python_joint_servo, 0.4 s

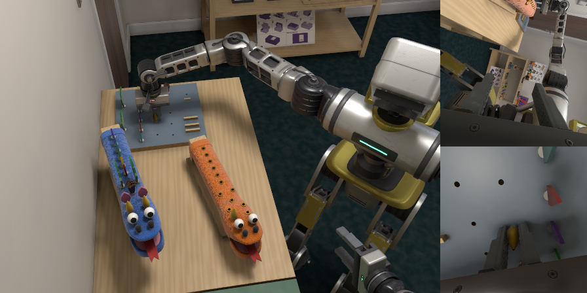R joints 95 104 -107 67 -87 79 -86, 210 -704 39, -1 0 -100, 75 -66 0, 16. L joints 68 53 -71 109 146 -68 13, 329 57 203, -44 -84 -31, -15 -27 95, 56. Torso joints 358. Base. Camera 887 134 1107, -51 -41 -76, -63 78 1
right.servo_j([1.659, 1.811, -1.860, 1.161, -1.513, 1.380, -1.499])
right.gripper.move(0.016)
left.servo_j([1.184, 0.930, -1.237, 1.900, 2.554, -1.184, 0.228])
left.gripper.move(0.056)
torso.move(0.358)
base.move(0.000, 0.000, 0.000)

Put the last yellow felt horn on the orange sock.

right.servo_j([1.682, 1.901, -1.695, 1.400, -1.606, 1.549, -1.364])
right.gripper.move(0.000)
left.servo_j([1.186, 0.930, -1.236, 1.901, 2.556, -1.185, 0.230])
torso.move(0.357)
